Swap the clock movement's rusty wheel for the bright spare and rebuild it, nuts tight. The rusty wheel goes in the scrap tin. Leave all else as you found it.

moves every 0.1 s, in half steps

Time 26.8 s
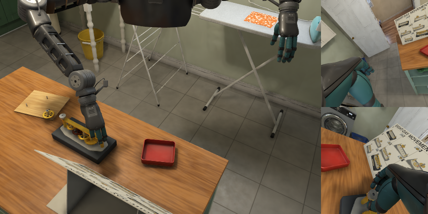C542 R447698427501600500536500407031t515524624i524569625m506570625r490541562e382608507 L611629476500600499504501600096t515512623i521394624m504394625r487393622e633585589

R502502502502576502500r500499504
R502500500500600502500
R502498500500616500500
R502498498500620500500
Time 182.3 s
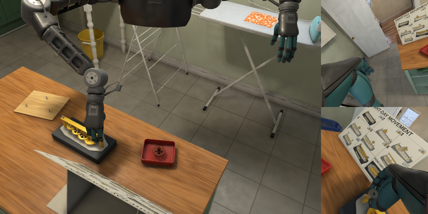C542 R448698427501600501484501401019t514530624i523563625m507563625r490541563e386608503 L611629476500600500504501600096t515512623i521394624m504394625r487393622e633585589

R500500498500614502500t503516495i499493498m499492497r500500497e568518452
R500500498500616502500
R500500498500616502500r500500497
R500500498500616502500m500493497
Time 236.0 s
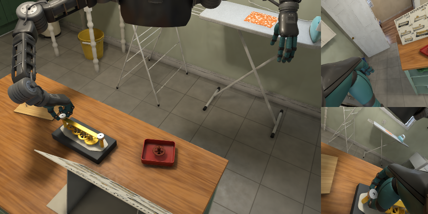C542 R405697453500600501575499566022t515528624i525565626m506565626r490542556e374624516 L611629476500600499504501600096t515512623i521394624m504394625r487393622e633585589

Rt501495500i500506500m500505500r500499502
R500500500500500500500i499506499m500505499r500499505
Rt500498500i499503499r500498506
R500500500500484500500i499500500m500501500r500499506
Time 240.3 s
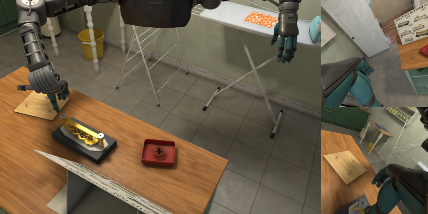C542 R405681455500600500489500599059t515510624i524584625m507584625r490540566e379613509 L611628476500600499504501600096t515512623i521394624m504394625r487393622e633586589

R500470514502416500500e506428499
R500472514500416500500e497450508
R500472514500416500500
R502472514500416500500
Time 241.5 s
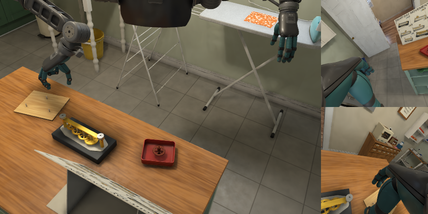C542 R405664464501600500406501465060t515509624i524584625m506584625r490540566e364597531 L611629476499600499504501600096t515512623i521394624m504394625r487393622e633586589

R501474512500428500500
R499480508500442500500
R500490504500466500500
R500496502
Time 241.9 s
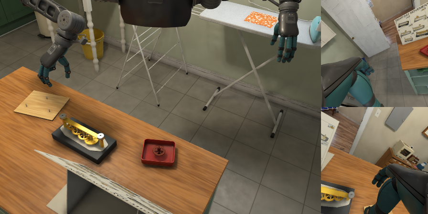C542 R405660465500600501424501435060t515509624i524584625m506584625r490540566e359601544 L611629476500600499504501600096t515512623i521394624m504394625r487393622e633586589

hold
hold
hold
hold
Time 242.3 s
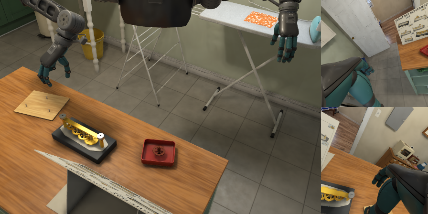C542 R405660465501600501424501435060t515509624i524584625m506584625r490540566e359601545 L611629476500600499504501600096t515512623i521394624m504394625r487393622e633586589

hold
hold
hold
hold
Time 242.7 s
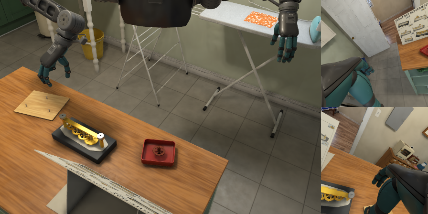C542 R405660465501600501424501435060t515509624i524584625m506584625r490540566e359601544 L611629476500600499504501600096t515512623i521394624m504394625r487393622e633586589

done
